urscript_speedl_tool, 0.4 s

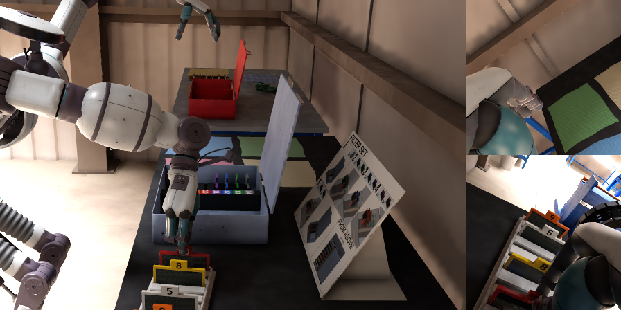R -96 597 1053, 0 100 -4, -22 -4 -97, 0, tips 22 50 153, 25 70 154, 9 54 86. L -129 254 2050, 0 100 0, -100 0 -3, 119, tips 21 13 152, 30 -130 154, 6 -130 154. Base. Camera 1535, 1 34 94, 100 -3 0

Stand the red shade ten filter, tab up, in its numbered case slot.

speedl(in_tool([0.000, 0.000, -0.007, 0.00, 0.00, 0.00]), a=5) # right
rq_move(255) # right
set_thumb([0.000, 0.000, 0.000]) # right
set_index([0.000, 0.000, 0.000]) # right
set_middle([0.000, 0.000, -0.011]) # right
speedl(in_tool([0.000, 0.000, 0.000, 0.00, 0.00, 0.00]), a=5) # left
rq_move(0) # left
set_thumb([0.000, 0.000, 0.000]) # left
set_index([0.000, 0.000, 0.000]) # left
set_middle([0.000, 0.000, 0.000]) # left
set_base([0.000, 0.000, 0.000])
